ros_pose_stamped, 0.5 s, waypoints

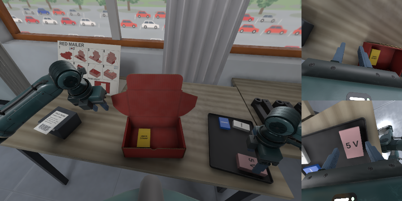R 339 -376 52, -3 -12 -99, -95 32 -1, 73. L 500 202 156, 35 -13 -93, -2 -99 13, 36. Base. Head 0 41. Camera 113 0 535, 75 0 -66, 0 -100 0
right_pose: {position: {x: 0.3391, y: -0.3763, z: 0.0520}, orientation: {x: 0.582, y: -0.811, z: 0.041, w: 0.050}}
right_gripper: {position: 0.0731}
left_pose: {position: {x: 0.4997, y: 0.2023, z: 0.1560}, orientation: {x: 0.982, y: 0.000, z: 0.176, w: 0.064}}
left_gripper: {position: 0.0359}
base: {forward: 0.0000, left: 0.0000, turn_left: 0.000}
head: {pan: 0.001, tilt: 0.721}

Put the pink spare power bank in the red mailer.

right_pose: {position: {x: 0.3367, y: -0.3798, z: 0.0196}, orientation: {x: 0.582, y: -0.811, z: 0.040, w: 0.051}}
right_gripper: {position: 0.0701}
left_pose: {position: {x: 0.4998, y: 0.2024, z: 0.1559}, orientation: {x: 0.982, y: 0.000, z: 0.176, w: 0.064}}
base: {forward: -0.0001, left: 0.0002, turn_left: 0.000}
head: {pan: -0.002, tilt: 0.721}
